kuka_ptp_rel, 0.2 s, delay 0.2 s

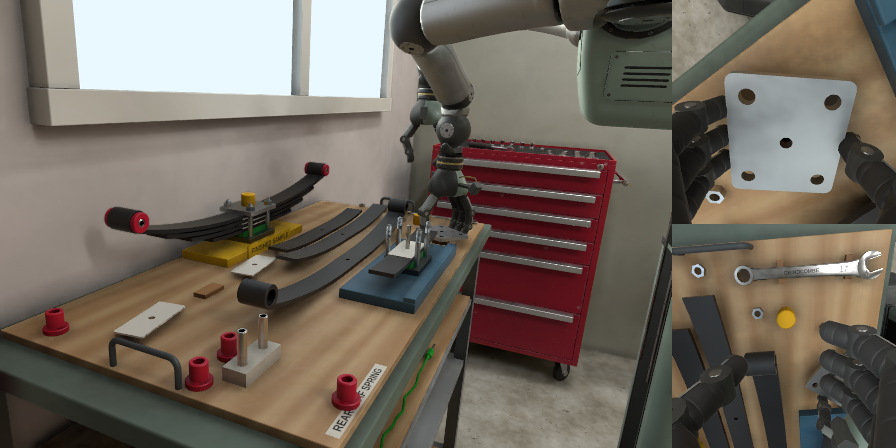R joints 115 55 -122 118 -74 7 -31, 459 -304 189, -1 0 -100, -100 0 1, 54, tips 0 -37 145, 23 35 146, 0 35 147, -23 35 147. L joints 86 -18 -114 83 -67 -2 64, 366 -161 41, 0 0 -100, 62 78 0, 77, tips 0 49 145, 23 -46 147, 0 -46 146, -23 -45 147. Torso joints 804. Base. Camera 150 967 343, 39 -89 -26, -91 -41 5

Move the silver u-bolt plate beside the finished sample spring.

R: PTP_REL {A1 -0.04, A2 -0.10, A3 0.01, A4 -0.11, A5 0.01, A6 0.04, A7 -0.02}
R: GRIP(54.1)
L: PTP_REL {A1 2.47, A2 3.03, A3 2.43, A4 3.50, A5 -1.76, A6 1.23, A7 0.01}
L: GRIP(62.8)
